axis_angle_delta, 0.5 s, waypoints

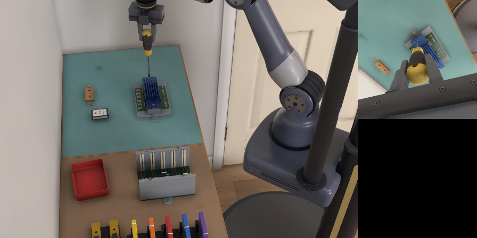R 620 13 220, 1 1 -100, -93 -36 -1, 31. Base. Camera -256 1214 1245, 38 -61 -69, -85 -53 0

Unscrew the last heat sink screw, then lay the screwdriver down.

position: -0.3 -0.1 0.0; rotation: 0.00 0.01 -1.00 67.3; gripper: 0.0
